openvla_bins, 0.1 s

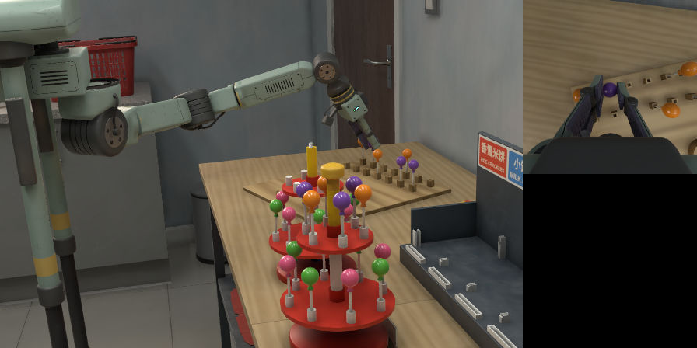R 300 -89 1875, 53 76 37, 28 25 -93, 22. Base. Camera 544, -6 -96 -28

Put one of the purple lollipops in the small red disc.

127 118 122 128 128 128 37 128 128 128
